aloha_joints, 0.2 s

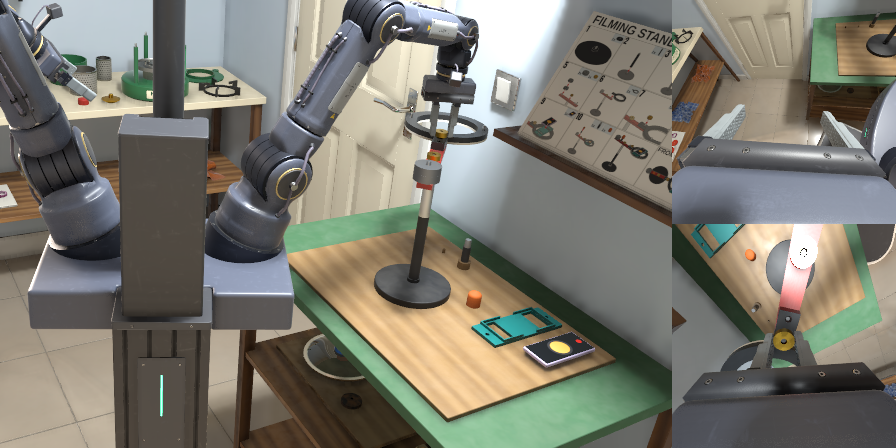R joints 63 9 14 77 -15 79 137, 289 -593 1150, 0 0 -100, 9 100 0, 29. L joints 7 -14 -8 121 32 54 76, 371 204 1193, 46 -61 -64, -87 -45 -20, 110. Torso joints 586. Base. Camera -1337 -54 1717, 88 -17 -44, -14 -98 10
[0.126, -0.248, -0.135, 2.115, 0.561, 0.946, 1.334, 1.00, 1.098, 0.163, 0.241, 1.339, -0.270, 1.373, 2.385, 0.26, 0.586, 0.000, 0.000, 0.000]

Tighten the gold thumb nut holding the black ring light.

[0.126, -0.249, -0.134, 2.115, 0.561, 0.947, 1.335, 1.00, 1.050, 0.161, 0.182, 1.342, -0.260, 1.371, 2.836, 0.00, 0.586, 0.000, 0.000, 0.000]
